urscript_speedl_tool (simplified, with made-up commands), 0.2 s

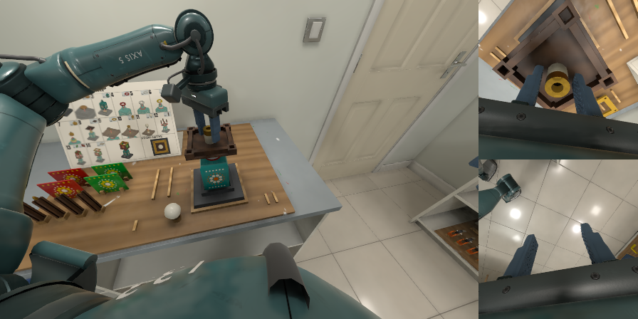R 425 204 184, -1 100 0, 64 0 77, 63. L -80 236 355, 0 100 0, -76 -1 65, 42. Base. Head 12 43. Camera 475, 0 68 73, 100 0 0

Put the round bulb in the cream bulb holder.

right: speedl(in_tool([0.000, 0.000, 0.000, 0.00, 0.00, 0.00]), a=5)
right: rq_move(110)
left: speedl(in_tool([0.000, 0.001, -0.070, 0.00, 0.00, 0.00]), a=5)
left: rq_move(157)
set_base([0.000, 0.000, 0.00])
set_head([0.00, 0.00])
